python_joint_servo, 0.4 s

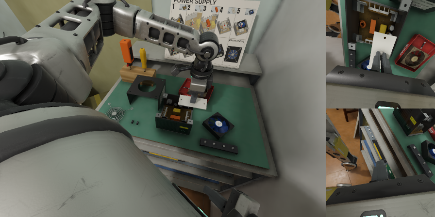R joints -28 9 -17 131 -136 74 -97, 231 -13 28, 16 76 -63, 86 20 47, 0. L joints 96 49 -108 106 -90 76 -4, 433 210 129, 1 0 -100, 87 50 1, 5. Torso joints 477. Base. Head 44 51. Camera 95 53 504, 45 44 -78, 69 -72 0
right.servo_j([-0.495, 0.164, -0.294, 2.290, -2.381, 1.296, -1.697])
right.gripper.move(0.000)
left.servo_j([1.672, 0.849, -1.878, 1.847, -1.576, 1.323, -0.063])
left.gripper.move(0.005)
torso.move(0.477)
base.move(0.000, 0.000, 0.000)
head.move(0.766, 0.890)

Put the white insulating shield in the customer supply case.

left.servo_j([1.678, 1.056, -1.904, 2.064, -1.638, 1.334, -0.044])
left.gripper.move(0.000)
head.move(0.764, 0.888)
